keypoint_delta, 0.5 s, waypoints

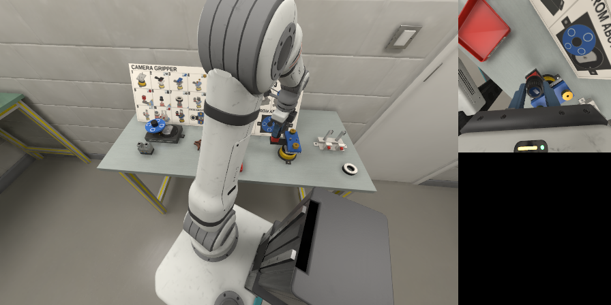R 205 480 491, 0 100 0, 61 0 79, 35. Base. Head -62 52. Camera 632, 0 79 62, 100 0 0

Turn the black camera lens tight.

R499500501556501492444501505 B500500500
